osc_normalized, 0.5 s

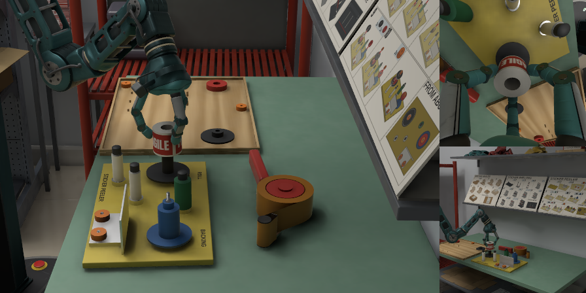R 492 -87 118, 0 0 -100, -79 61 0, 52, tips 0 -35 152, 29 17 152, -30 17 152. Base. Camera 1012 -1202 688, -31 84 -44, 94 35 1

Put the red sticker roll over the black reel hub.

[-0.002, -0.003, -0.058, 0.000, 0.000, 0.000, 0.50, 0.000, 0.000, 0.000, 0.000, 0.000, 0.000, 0.000, 0.000, 0.000, 0.000, 0.000, 0.000]
